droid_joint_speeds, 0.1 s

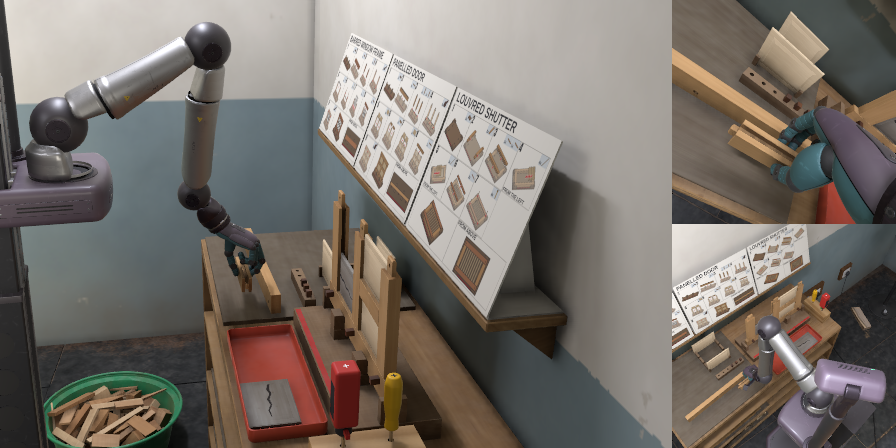R joints 0 63 10 122 18 -43 -12, 451 64 860, -1 0 -100, 100 -6 -1, 19, tips 15 32 125, 22 66 125, 3 66 124, -10 40 66, -21 39 60. Torso joints 840. Camera 156 -1708 1653, 27 90 -35, 96 -28 3

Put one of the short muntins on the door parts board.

[-0.03, 0.31, -0.02, -0.19, -0.06, -0.11, 0.04, 0.95, 0.000, 0.000, 0.000, 0.000, 0.000, 0.000, 0.000, 0.000, 0.000, 0.000, 0.000, 0.000, 0.000, 0.000, 0.000, 0.001]
